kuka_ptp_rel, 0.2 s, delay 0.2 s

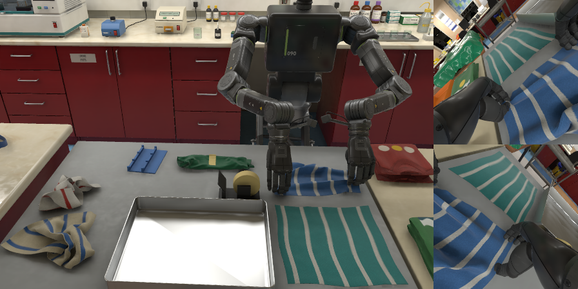R joints 64 12 -50 56 37 -77 27, 639 -118 823, -23 -2 -97, 97 7 -23, 59, tips 15 10 124, 21 84 125, 4 84 125, -13 84 121, -28 86 109. L joints 61 19 -58 74 30 -70 43, 634 100 831, 1 0 -100, -100 5 -1, 0, tips 14 -47 120, 20 -58 125, 4 -57 124, -12 -54 122, -28 -56 109. Torso joints 277. Base. Camera 1604 -273 1520, -86 -5 -51, -5 100 0

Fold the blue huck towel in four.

R: PTP_REL {A1 -0.88, A2 0.90, A3 0.00, A4 2.63, A5 -0.19, A6 -0.97, A7 1.02}
R: GRIP(60.0)
L: PTP_REL {A1 -0.01, A2 0.55, A3 0.18, A4 1.93, A5 0.03, A6 -1.37, A7 0.56}
L: SET_thumb({thumb_x -0.4, thumb_y -1.4, thumb_z 0.0})
L: SET_index({index_x 0.0, index_y -0.1, index_z -1.0})
L: SET_middle({middle_x -0.2, middle_y 1.7, middle_z 0.3})
